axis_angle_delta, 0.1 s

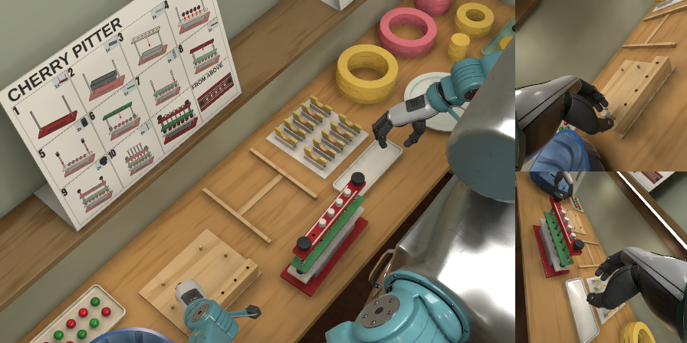R 324 -308 202, 6 5 -100, 78 62 7, 37, tips 15 21 124, 24 73 125, 7 73 125. L 421 244 91, 7 -2 -100, -96 29 -7, 24, tips 15 -27 124, 24 -66 125, 7 -66 125. Base. Camera -44 588 1383, 38 -44 -82, -76 -65 0

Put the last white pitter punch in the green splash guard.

right position: 0.0 0.0 0.0; gripper: 3.7; thumb: 0.0 0.0 0.0; index: 0.0 0.0 0.0; middle: 0.0 0.0 0.0
left position: 0.0 0.0 0.0; rotation: 0.55 -0.41 0.72 0.1; gripper: 2.1; thumb: 0.0 -0.3 0.0; index: 0.0 0.3 0.0; middle: 0.0 0.3 0.0
base: 0.0 0.0 0.0
